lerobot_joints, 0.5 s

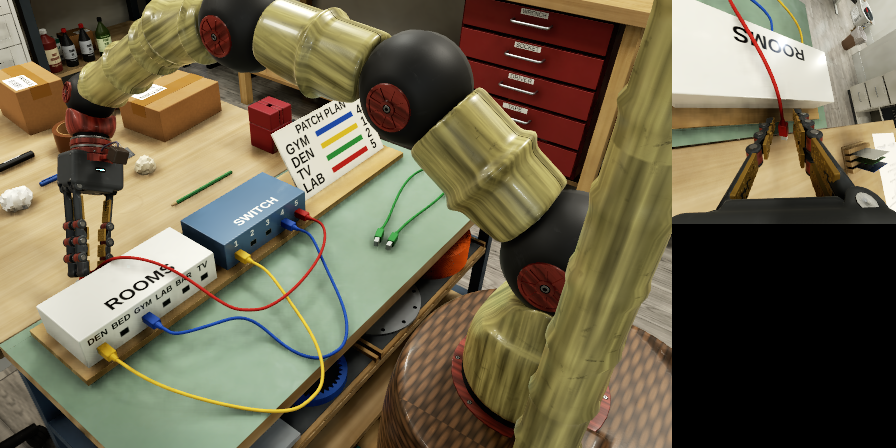R joints -2 55 19 49 32 88 -11, 692 169 53, -45 51 -73, 9 84 53, 29. Torso joints 128. Base. Camera -49 496 670, 48 -64 -60, -79 -61 0
{"j1.pos": -1.9, "j2.pos": 55.0, "j3.pos": 18.7, "j4.pos": 49.0, "j5.pos": 31.8, "j6.pos": 87.7, "j7.pos": -10.9, "grip.pos": 22, "t1.pos": 128.4, "forward.pos": 0.0, "left.pos": 0.0, "turn_left.pos": 0.0}

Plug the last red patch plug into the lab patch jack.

{"j1.pos": -2.2, "j2.pos": 54.4, "j3.pos": 19.6, "j4.pos": 50.0, "j5.pos": 32.0, "j6.pos": 86.3, "j7.pos": -11.5, "grip.pos": 0, "t1.pos": 128.4, "forward.pos": -0.1, "left.pos": 0.0, "turn_left.pos": 0.0}
